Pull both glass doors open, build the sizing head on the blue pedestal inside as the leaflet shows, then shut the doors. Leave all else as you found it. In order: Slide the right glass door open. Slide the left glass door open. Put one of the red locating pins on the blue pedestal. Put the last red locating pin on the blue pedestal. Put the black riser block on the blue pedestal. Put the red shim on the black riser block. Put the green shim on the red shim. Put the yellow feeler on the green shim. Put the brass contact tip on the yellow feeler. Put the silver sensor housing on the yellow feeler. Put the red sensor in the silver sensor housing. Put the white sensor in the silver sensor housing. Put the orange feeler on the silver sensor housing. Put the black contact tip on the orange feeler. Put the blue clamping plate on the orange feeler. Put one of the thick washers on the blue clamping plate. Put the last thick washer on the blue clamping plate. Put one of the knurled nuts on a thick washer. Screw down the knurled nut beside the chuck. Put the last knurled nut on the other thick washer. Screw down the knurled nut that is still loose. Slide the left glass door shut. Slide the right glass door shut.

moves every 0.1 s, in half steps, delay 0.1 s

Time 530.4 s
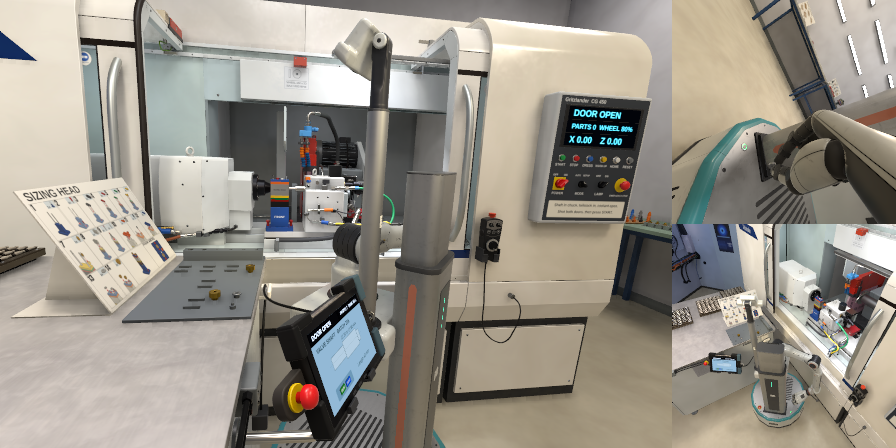C512 R585728523462586467528477407000t527559676i530579678m509562597r486559586l470557578e584576564

R498444501e500446500
R500444500e500446500
R499448498e500452500
R497454499e500456500
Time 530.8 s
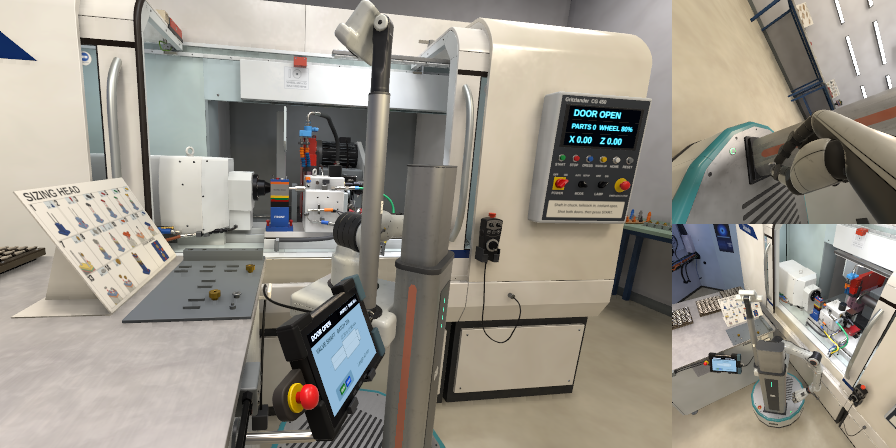C512 R585717523462587467528477407000t527559676i530579678m509562597r486559586l470557578e584564564

R498458501e500460500
R498458501e500460500
R499458498e500460500
R499458498e500460500
